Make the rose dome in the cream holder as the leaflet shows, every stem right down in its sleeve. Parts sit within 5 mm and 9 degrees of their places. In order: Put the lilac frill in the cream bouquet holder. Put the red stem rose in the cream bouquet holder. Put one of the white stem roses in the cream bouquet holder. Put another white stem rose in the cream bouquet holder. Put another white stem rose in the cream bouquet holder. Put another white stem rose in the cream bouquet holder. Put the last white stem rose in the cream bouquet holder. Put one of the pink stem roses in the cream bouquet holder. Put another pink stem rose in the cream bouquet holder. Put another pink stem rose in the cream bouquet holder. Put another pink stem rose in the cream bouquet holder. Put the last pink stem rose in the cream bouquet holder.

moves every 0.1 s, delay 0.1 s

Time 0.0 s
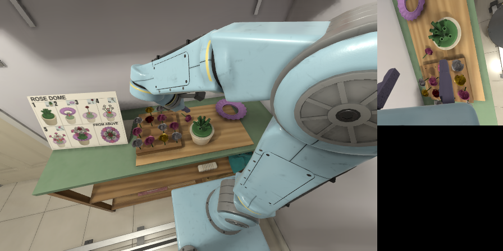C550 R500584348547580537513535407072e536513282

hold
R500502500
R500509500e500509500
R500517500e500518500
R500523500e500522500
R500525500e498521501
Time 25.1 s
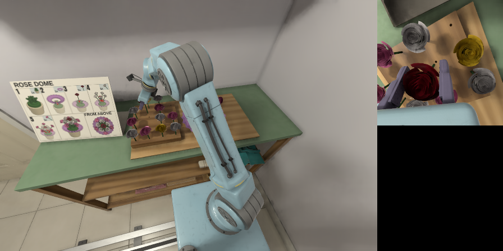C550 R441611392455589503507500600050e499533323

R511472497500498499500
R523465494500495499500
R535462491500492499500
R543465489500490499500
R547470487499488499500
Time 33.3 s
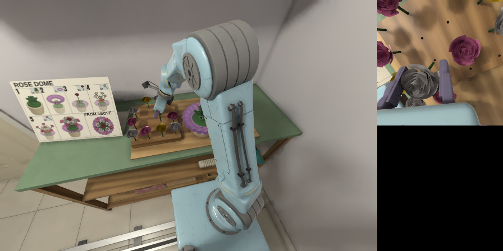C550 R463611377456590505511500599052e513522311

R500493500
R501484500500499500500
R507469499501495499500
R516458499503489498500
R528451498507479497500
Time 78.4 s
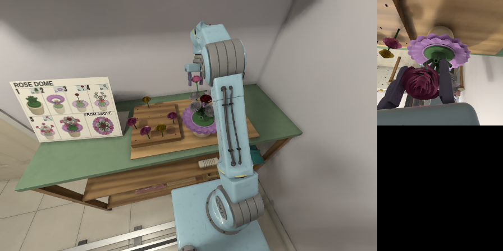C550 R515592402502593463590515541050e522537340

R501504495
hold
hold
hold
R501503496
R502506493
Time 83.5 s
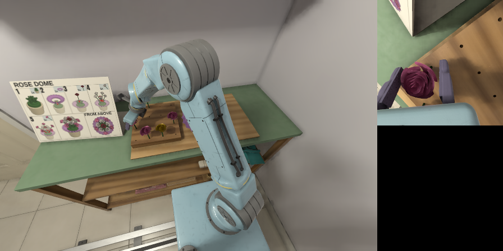C550 R430624371457590510524500597061e501531320

hold
R500500500
R500500500500501501460
R500500500500501500460
R500500500500500500460
R500500500500500500490
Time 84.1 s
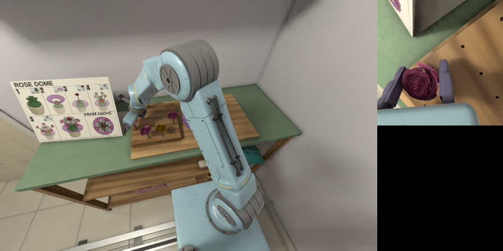C550 R430624371456589511525500597055e500531320

R500500501500500500490
R500500501501500500490
R500498501
R500494501
R500486501
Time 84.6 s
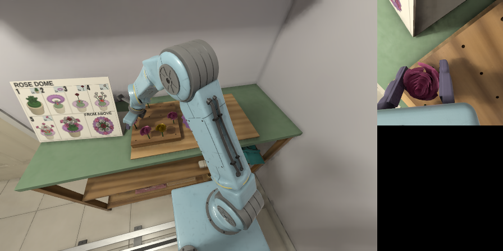C550 R430624371457590511524500597052e500531320

R500477501
R500473500
R500474500
R500481500
R500491501
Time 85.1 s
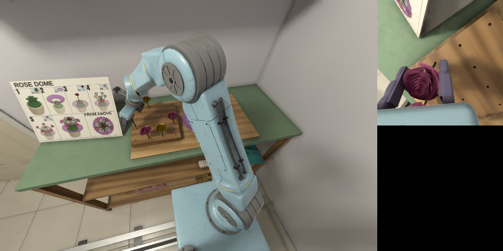C550 R430613371456589511525500597052e503527315

R500498500
hold
hold
R500493500
R502484500500499499500
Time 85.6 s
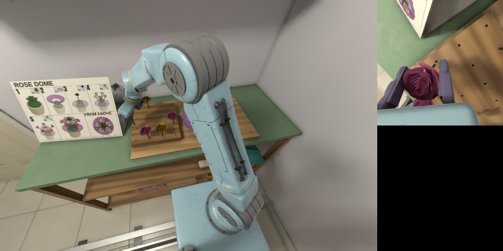C550 R430611371457589511525500597052e503527314

R511472501499498496500
R522465503498496492500
R537466505497493485500
R547473506495490478500
R555481506493489474500
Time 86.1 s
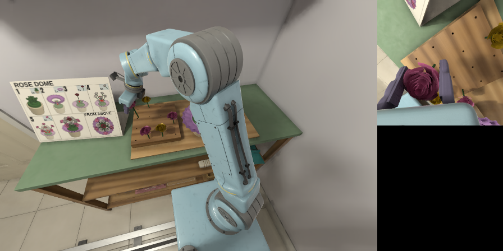C550 R439596372467594507518499598052e508524311

R559486505492488472500
R563491505490487471500
R564497505489487472500
R562504504490489476500
R555511502492492483500
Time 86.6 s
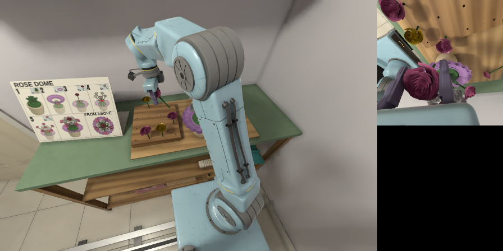C550 R471589375517598490497511599052e509525314

R540515501495495489500
R525514501
R511509499
R504504499499500500500
hold
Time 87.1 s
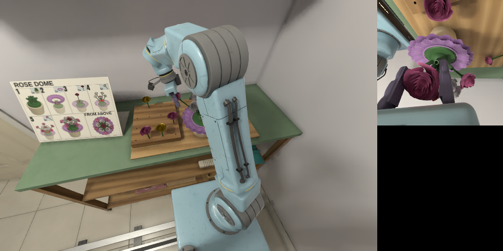C550 R489595376534593485492519598052e511524316

hold
R504503500
R508506501
R509507500
R508507500
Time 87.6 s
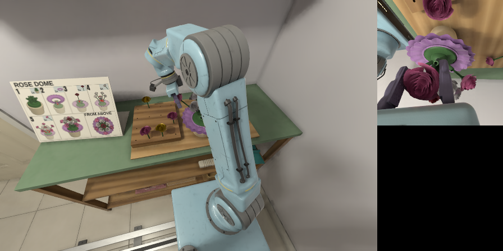C550 R491596376534593484492520598052e511524316

R507507500
R508508500
R511510499
R512512499
R511511500
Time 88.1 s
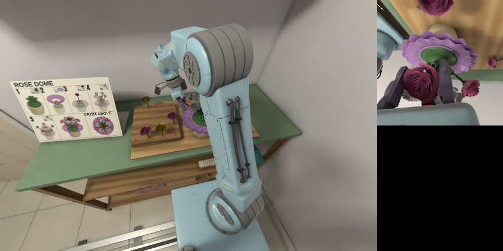C550 R496601376534593484492520598052e513524316

R509508500
R505504500
hold
hold
R502501500501500500510
R502501500501499500508
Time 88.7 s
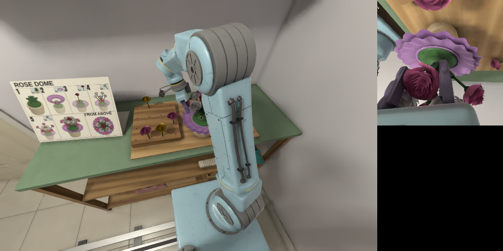C550 R499604375534593484492520598052e514524316

R501501500
R499500500500500500500
R498496501
R496490504
R493481506
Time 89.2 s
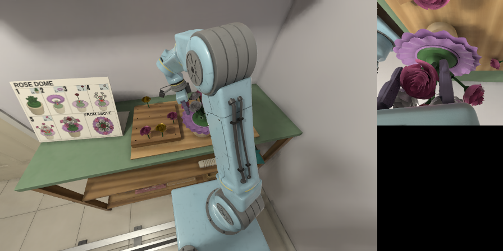C550 R499604376534593484492519598060e514524316

R489472507
R484473508
R478485510500499501500
R475505510500497508500
R476523507500494518500
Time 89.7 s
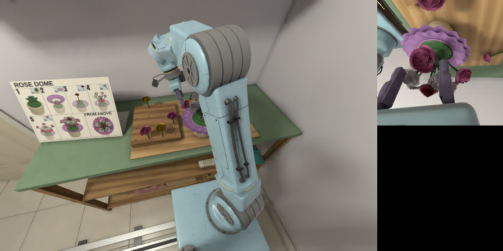C550 R493593379533593485491519598060e511525317

R480534504502491526500
R481536502503489531500
R483530500504489529500
R488522500505492523500
R493514499504495515500
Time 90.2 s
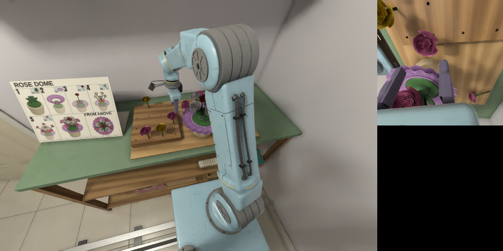C550 R482607382497599489471510595060e517525320

R498506499502497507500
R500502500
hold
hold
R498512498500500502500e503502505
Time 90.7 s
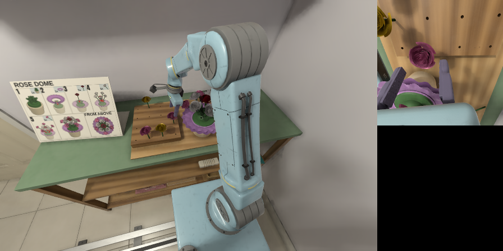C550 R479611382480598492464500593060e520524320

R496522496
R495529496
R495531495
R497523496
R499511497
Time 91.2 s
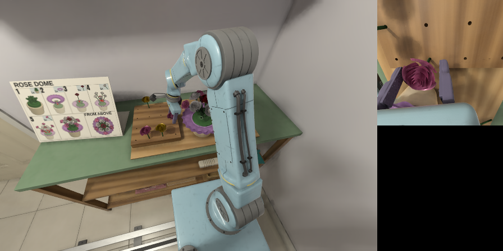C550 R476624379479597492464500593060e518526324

R500504498
R500501500500500501500
R500500500
R500500500500500500460
R500500500500499500460
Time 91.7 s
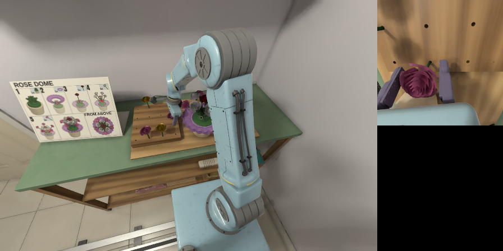C550 R476625379478597492464499593060e518527325

R500500500500500500460
R500500500500500500460
R499500500500500500490
R500500500500500500490
R500499500500500500490
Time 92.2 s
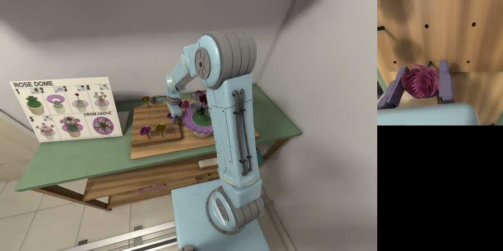C550 R476625379478597492463500593051e518527325

R500495500
R500490500
R500482500
R500476500
R500474500
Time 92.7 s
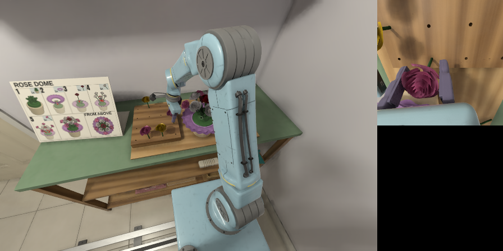C550 R476620379478597492464500593051e519526323

R500476500
R500486500
hold
hold
R500500500
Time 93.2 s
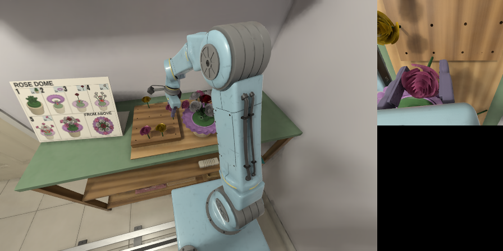C550 R476612379478597492463500593051e520524319

R500499500
R500493500
R500485497501499501500
R498479481502495501500
R498477462504490502500
R507473448509481503500
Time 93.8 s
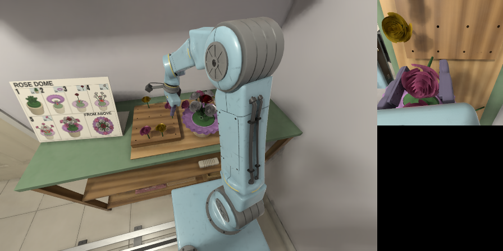C550 R476605373477597493459497591051e522521314

R520471443514471505500
R530474448517466505500
R535479456518464504500
R539482462519463502500e535498436
R545484465521462501500e543504438
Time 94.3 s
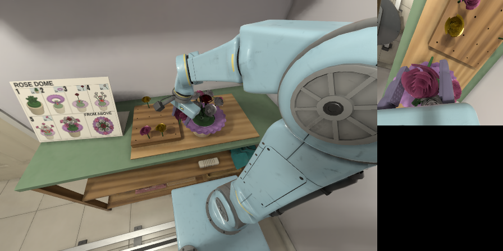C550 R489592347470595506418471550051e538513280

R549486468522461501500
R554490474523461499500
R557493480524463497500
R560498492523465496500e551522466
R563503505523467495500e551521483
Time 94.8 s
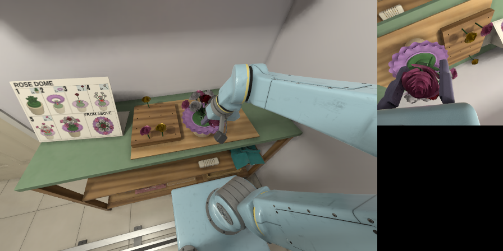C550 R518586333461590522410468471051e563519250

R553509522519473495500
R537512535515481496500
R518513535509489497500
R503512522504496498500
R497508510
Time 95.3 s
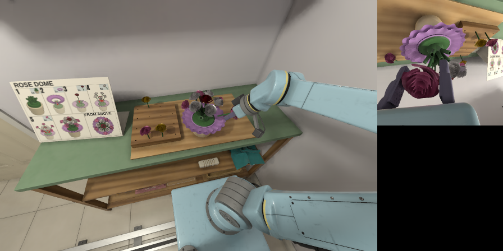C550 R537591345456585529427486433051e580524254

hold
hold
R500500501
hold
R498502503
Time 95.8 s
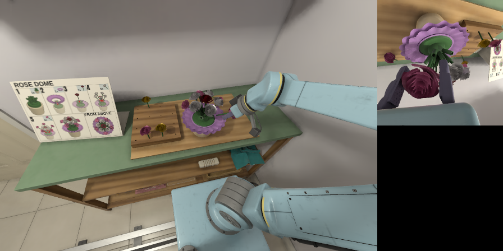C550 R536593347457585530427487433051e579522257

R495505507
R493507508
R493508506
R494507504
R494507505
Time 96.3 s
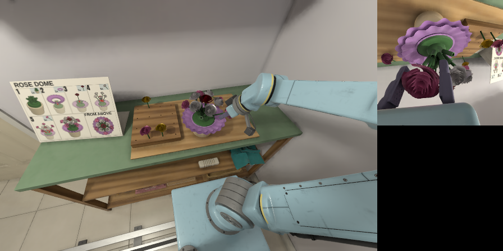C550 R534596350457585530427487433051e577521262

R493509506
R491511508
R491511508
R492510506
R496506503
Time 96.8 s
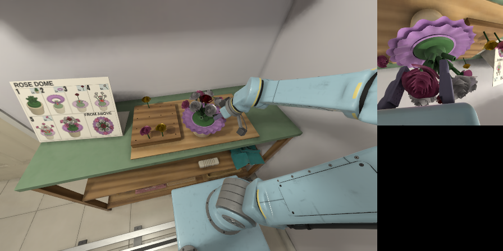C550 R529601353457585530427487433051e574519269

hold
R500500500
hold
R500500500500500500510
R500500501500500500509
hold
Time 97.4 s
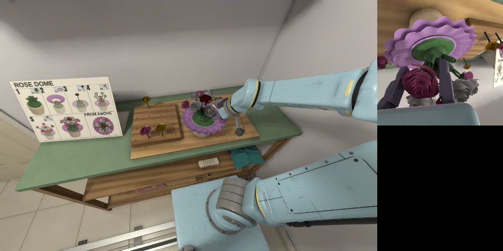C550 R528602354457585530427487433053e573518271

R500500500
hold
R501496498
R503490495
R508478491
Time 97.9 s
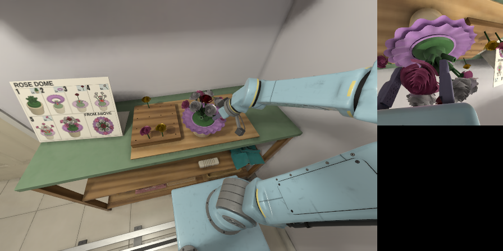C550 R529601353457585530427487433060e573518271

R513464487499501501500
R499455486496505502500
R473453489492512504500
R450460494487520507500
R439472499482527509500
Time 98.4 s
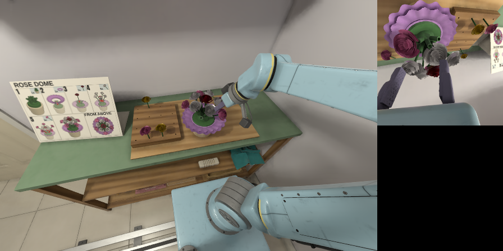C550 R524580347457586529420479445060e573520257

R436484504478532510500
R440494506477534510500
R443499507477535510500
R445506509477535510500
R447511509477536509500
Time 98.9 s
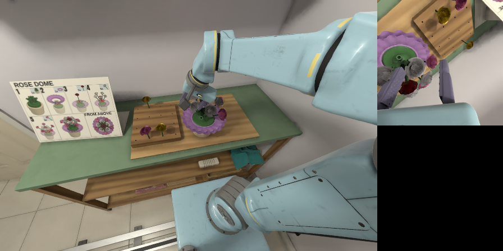C550 R493574350457588520412454513060e552514266

R451517509477536507500
R455524508478535506500
R458529509478535506500
R459539508476538506500
R463547507475540505500
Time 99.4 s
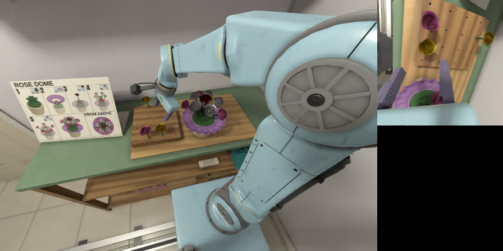C550 R468586354457590511451466580060e536513284

R471552505477537503500
R480550503481530502500
R488538501487521501500
R494526501492514501500
R498512500
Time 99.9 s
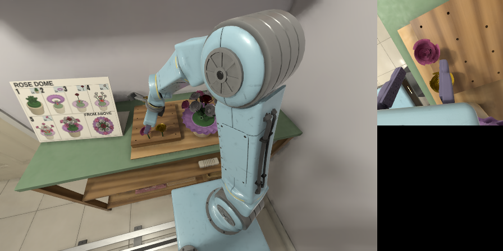C550 R455610356458590504504498600060e520517301

R500504500499502500500
hold
hold
R494509502500499500500
R487519504
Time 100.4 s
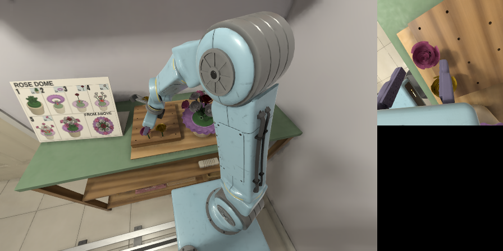C550 R455612356457590504508500600060e519518303

R484526503
R486526500
R491519499
R496510499
R499503498
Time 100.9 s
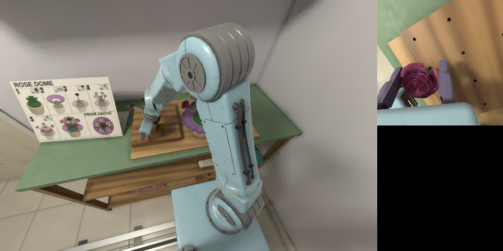C550 R449624357457590503507500600060e511522310

hold
hold
R500500500500500500460
R500500500500500500460
R500500500500500500460
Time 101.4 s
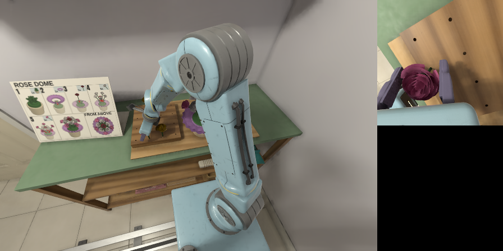C550 R448624356457590503507500600060e511523311

R500500501500500500490
R500500501500500500490
R500500501500500500490
R500499501
R500496501
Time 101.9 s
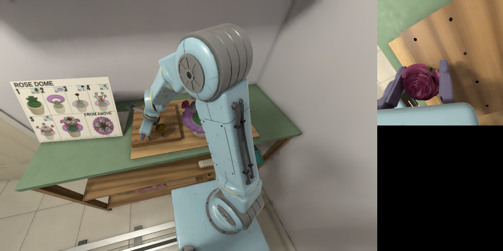C550 R448625356457590502507501600053e511523311

R500490501
R500482501
R500475501
R500473501
R500476500
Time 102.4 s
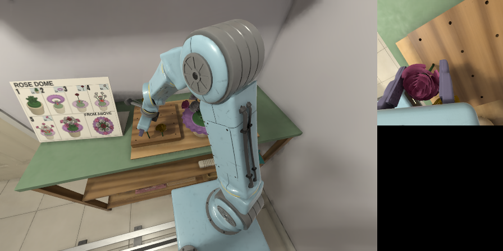C550 R448617357457590502507501600053e513521307

R500486500
R500495500
hold
hold
R500493500
R501484500
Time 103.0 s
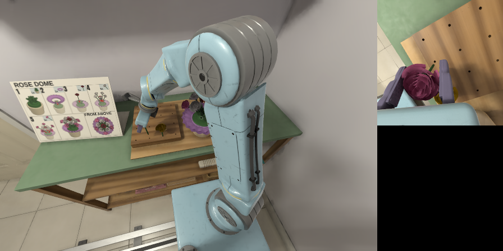C550 R448611357457590503507500600053e515519304

R507470502499503500500
R516460507496508500500
R532456513492515500500
R546459518488522500500
R556466519484531500500
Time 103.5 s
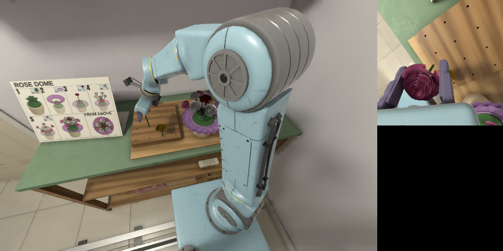C550 R456594360458590503519506598053e522516298

R562473520481538499500
R565479519479542498500
R566482518477544498500
R566485517477546498500
R565487516478546497500
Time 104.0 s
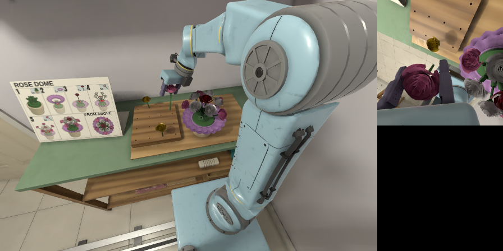C550 R489579370460591499576534555053e532514294

R564489515478546496500
R561491514479544496500
R561494516481542497500
R562496517483537497500
R560501518487528497500
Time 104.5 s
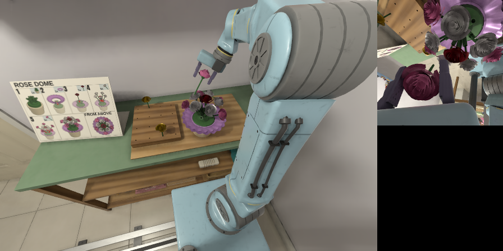C550 R523573378462593496587534465053e535515300

R559508519490521498500
R553523516494513499500
R542537510497506499500
R516543497
R492542488
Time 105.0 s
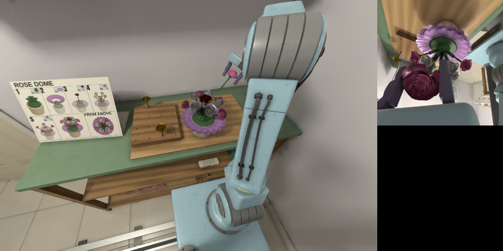C550 R552582386463593493570523432053e538520317

R483529487
R487517492
R494507496
hold
hold
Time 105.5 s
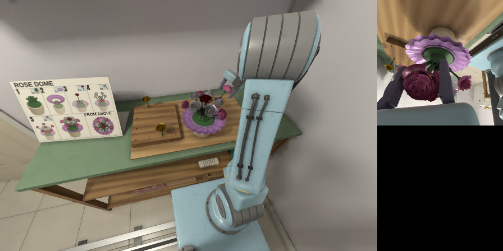C550 R548596382464593494570523433053e536520315

R496503497
R493507495
R493508495
R494507496
R494506496
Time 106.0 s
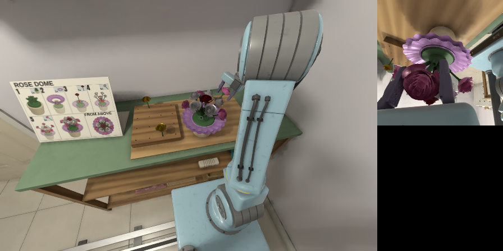C550 R546598380464593494570523433053e535519314

R493508495
R491510494
R489512493
R491510494
R493508496
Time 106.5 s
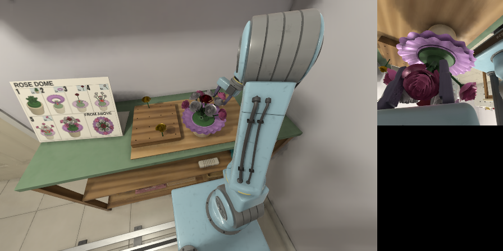C550 R542602378464593494570523433053e534519312

R496504497
hold
hold
hold
R499501500500500500510
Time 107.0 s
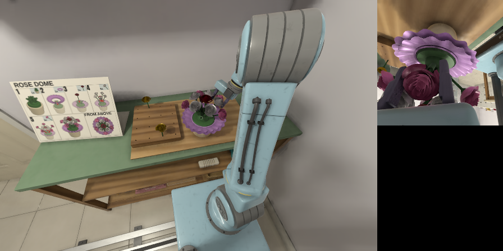C550 R540605376464593494570523432053e533519312

R499501500500500500507
hold
hold
R502496500
R506490499
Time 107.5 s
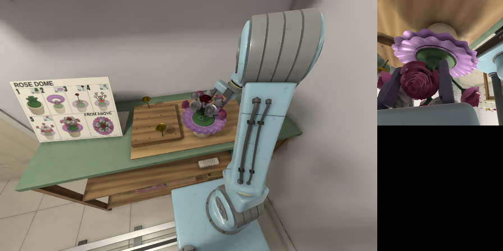C550 R539605376464593494570523432060e533519312

R512480500
R517470504501499500500
R523477513505496501504
R529502524512491502500
R528525532520487502500
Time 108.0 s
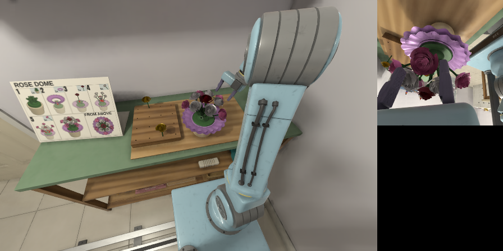C550 R547595379463593497572526435060e536518310

R523533534527483501500
R517533531531482500500
R513530528530484498500
R510525526529486496500
R507522524527488495500
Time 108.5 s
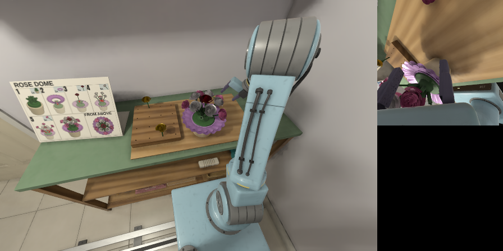C550 R558610395459587527585548477064e542523322

R506521522526489494500
R505518521524490493500
R503517520524491492500
R502517519523491492500
R502516518522492491500
